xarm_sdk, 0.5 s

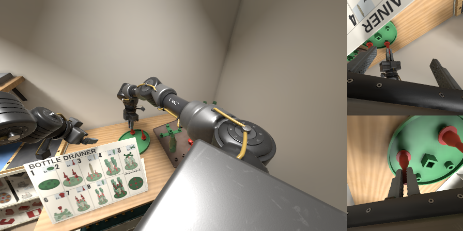R 674 -365 98, 4 26 -97, -99 13 0, 9. L 606 -118 315, 44 -37 -82, 90 17 40, 110. Base. Head -55 41. Camera 98 -69 709, 43 -61 -66, -82 -58 0
right.set_servo_cartesian([674.1, -365.3, 97.6, -179.7, 15.0, -97.5])
right.set_gripper_position(67)
left.set_servo_cartesian([606.5, -118.4, 314.8, 153.8, 23.9, 89.4])
left.set_gripper_position(850)
base.move(0.0, 0.0, 0.0)
head.move(-54.9, 41.3)

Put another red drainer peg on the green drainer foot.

right.set_servo_cartesian([674.3, -365.4, 97.3, -179.7, 14.9, -97.5])
right.set_gripper_position(260)
left.set_servo_cartesian([606.7, -118.5, 314.8, 153.8, 23.9, 89.4])
head.move(-54.8, 41.3)
